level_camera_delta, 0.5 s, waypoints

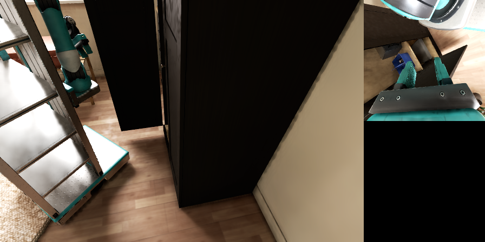R -577 548 1162, 48 79 -39, -80 57 19, 44. Camera 1452, 1 69 72, 100 -2 0

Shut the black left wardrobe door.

R441591591483481498500
